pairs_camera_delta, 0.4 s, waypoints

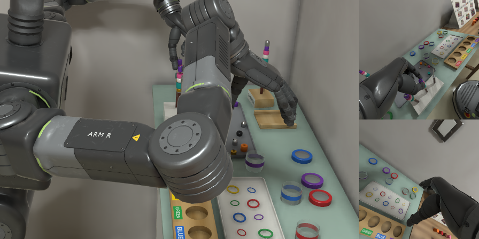R 142 -9 1123, -4 88 48, 100 0 8, 96, tips 15 -12 123, 21 106 124, 4 106 125, -13 107 122, -28 104 102. L 4 -139 1551, -17 98 14, -93 -21 29, 2, tips 15 -34 125, 16 -57 126, 6 -43 71, -10 -41 63, -22 -40 57. Base. Camera 1584, 4 -87 -48

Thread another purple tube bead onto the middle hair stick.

R: position x=+0 y=+0 z=+0 rotation rx=+0.1 ry=+0.0 rz=+0.0 | L: position x=+0 y=+5 z=+3 rotation rx=+0.0 ry=-0.4 rz=-0.2 grip=+3 thumb thumb_x=+0 thumb_y=+1 thumb_z=+0 index index_x=+0 index_y=-1 index_z=+0 middle middle_x=+0 middle_y=+0 middle_z=+0 ring ring_x=+0 ring_y=+0 ring_z=+0 little little_x=+0 little_y=+0 little_z=+0 | base forward=+0 left=+0 turn_left=+0.0
